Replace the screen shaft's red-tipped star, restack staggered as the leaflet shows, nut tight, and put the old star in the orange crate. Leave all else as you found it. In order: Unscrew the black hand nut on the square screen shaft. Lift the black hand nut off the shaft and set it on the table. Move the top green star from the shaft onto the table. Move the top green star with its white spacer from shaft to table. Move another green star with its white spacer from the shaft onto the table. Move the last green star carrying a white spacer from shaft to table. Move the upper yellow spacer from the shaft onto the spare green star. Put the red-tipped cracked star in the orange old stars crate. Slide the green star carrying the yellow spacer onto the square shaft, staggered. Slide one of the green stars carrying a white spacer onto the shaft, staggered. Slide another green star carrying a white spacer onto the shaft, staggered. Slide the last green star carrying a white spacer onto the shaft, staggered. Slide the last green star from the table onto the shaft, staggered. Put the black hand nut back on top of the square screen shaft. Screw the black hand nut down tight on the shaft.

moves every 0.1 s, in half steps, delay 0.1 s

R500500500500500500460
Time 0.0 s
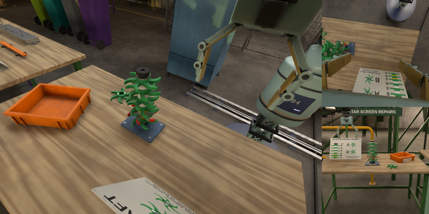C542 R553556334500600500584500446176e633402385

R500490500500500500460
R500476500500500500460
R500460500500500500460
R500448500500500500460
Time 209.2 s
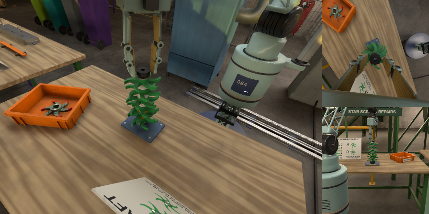C542 R490559365500600500581500559063e570406418

R500500500500422500500
R500500500500424500500
R500500500500424500500
R500500500500422500500
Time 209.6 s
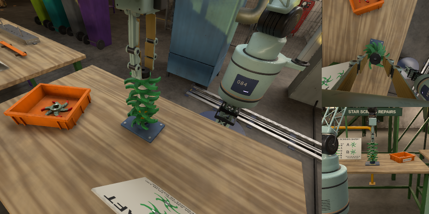C542 R490559365500600500533500594063e570406418

R500500500500422500500
R500500500500426500500
R500500500500450500500
hold
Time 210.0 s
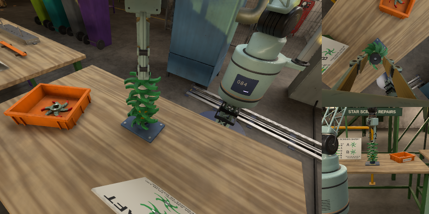C542 R490559365500600500481500598063e570406417

hold
R500500500500502500463
hold
hold
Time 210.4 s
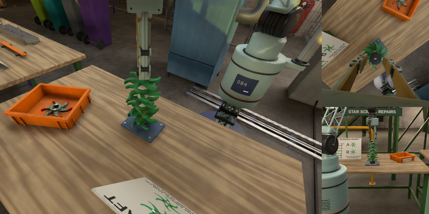C542 R490559365500600500481500598059e570406417

hold
hold
hold
hold
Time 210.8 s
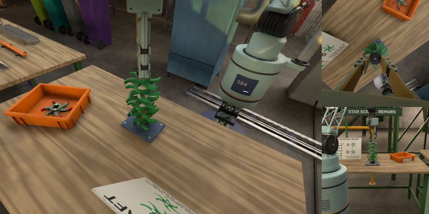C542 R490559365500600500481500598042e570406417

hold
R500500500500534500500
R500500500500568500500
R500500500500580500500
R500500502500580502500
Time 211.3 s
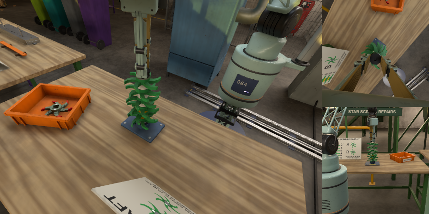C542 R490559365500600500522500597042e570406417

R500500502500580502500
R500500502500580500500
R500500502500580500500
R500500502500580500500
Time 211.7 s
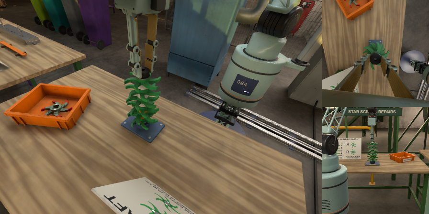C542 R490559365500600500575500566042e571406417

R500500502500580500500
R500500502500580500500
R500500502500580500500
R500500502500580500500
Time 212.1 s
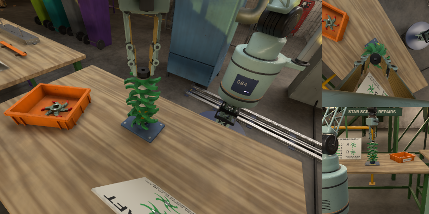C542 R490559365500600500600500510042e570406417

R502500502500578500500
R502500502500580500500
R502500502500580500500
R502500502500576500500
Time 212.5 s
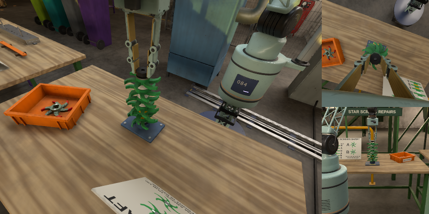C542 R490559365500600500587500450042e570406417

R502498502500570500500
R502498502500564500500
R502498502500562500500
R502498502500564500500
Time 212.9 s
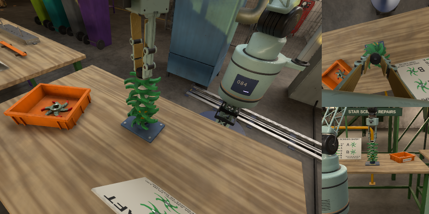C542 R490559365500600500551500414042e570406418

R502498502500564500500
R502498502500554500500
R502498502500538500500
R502498502500526500500
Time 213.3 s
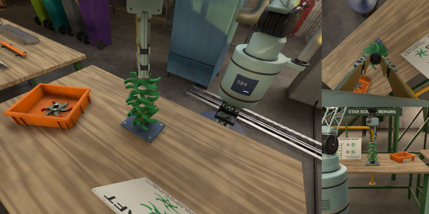C542 R490559365500600500514500401042e570406418

R502498500500522500500
R502498500500522500500
R502498500500522500500
R502498502500522500500
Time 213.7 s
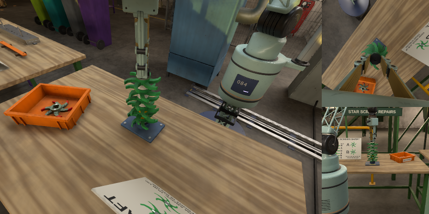C542 R490559365500600500497500400042e570406418

R502498500500522500500
R502498500500522500500
R502498500500522500500
R502498500500522500500
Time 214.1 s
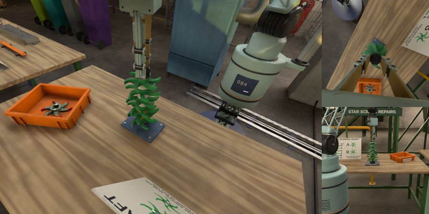C542 R490559365500600500481500402042e570406418

R502498500500522500500
R502498500500532500500
R502498500500548500500
R502498500500552500500
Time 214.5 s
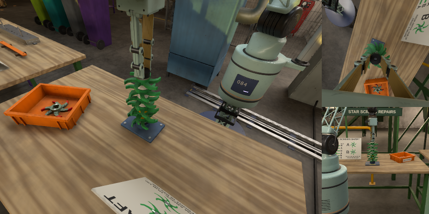C542 R490559365500600500457500410042e570406418

R502498500500540500500
R502498500500526500500
R502498500500522500500
R502498500500524500500
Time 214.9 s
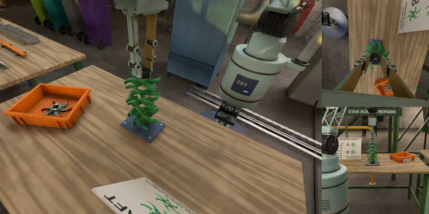C542 R490559365500600500438500422042e570406418

R502498500500524500500
R502498500500522500500
R502498500500522500500
R502498500500524500500
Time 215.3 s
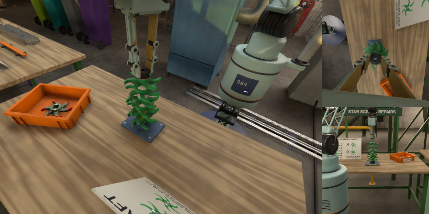C542 R490559365500600500426500433042e570406418

R500500500500496500500
hold
hold
hold
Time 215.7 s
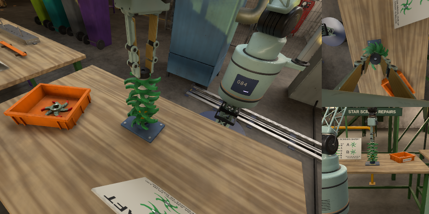C542 R490559365500600500426500432042e570406418

hold
R500500500500498500528
hold
hold
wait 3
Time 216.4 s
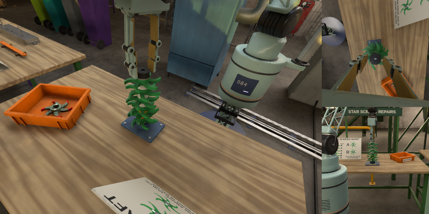C542 R490559365500600500427500432070e570406418

hold
hold
R500474500
R502446500
R508420505
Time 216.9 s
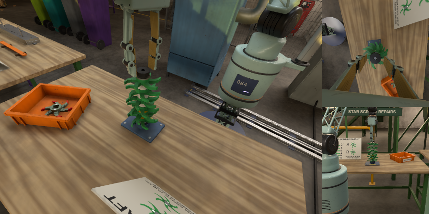C542 R490553365500600500427500432070e573404419

R515414509
R538424527
R561440542
R575458551
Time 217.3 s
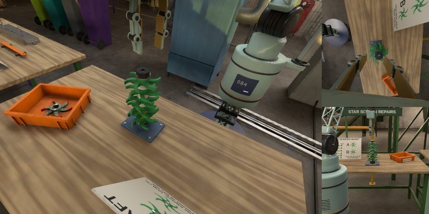C542 R498537370499600499427499432070e585394427

R579470551
R565480542
R544486529
R523494516
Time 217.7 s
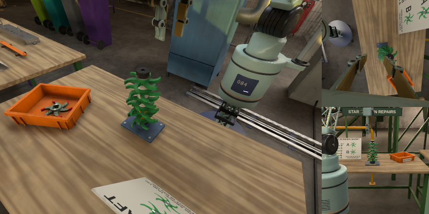C542 R512532379498600499427498432070e598386436

hold
hold
hold
hold
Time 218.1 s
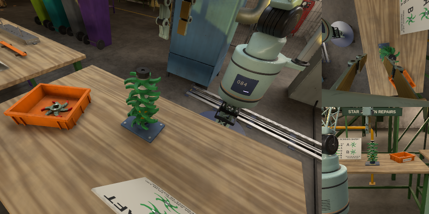C542 R513532380500600500427500432070e598386436

hold
hold
hold
hold
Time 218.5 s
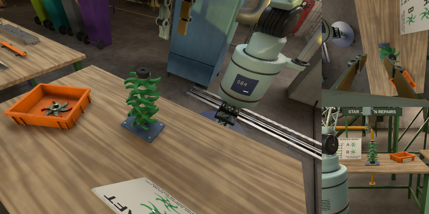C542 R513532380500600500427500432070e598387435

hold
hold
hold
hold
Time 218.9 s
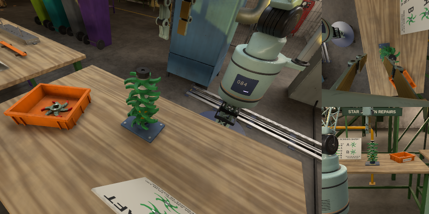C542 R513532380500600500427500432070e598387435

done
